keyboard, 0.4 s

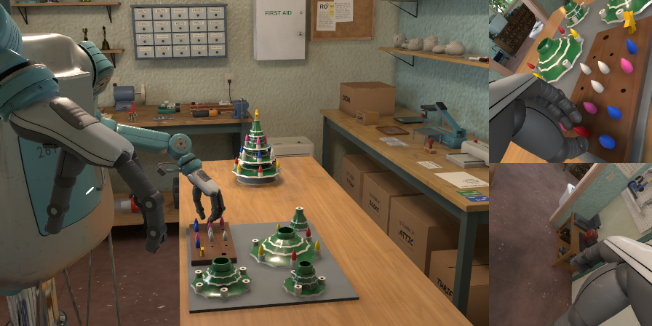R -147 206 487, 0 100 0, 96 0 -28, 96, tips 15 -12 123, 21 106 124, 4 106 125. L -117 567 1416, 0 100 0, -86 0 51, 19, tips 15 -30 124, 23 -64 125, 6 -64 125. Base. Camera 619, 0 28 96, 100 2 0

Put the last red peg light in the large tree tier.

L> f11 x7 thumb 0 -3 0 index 0 4 0 middle 0 4 0
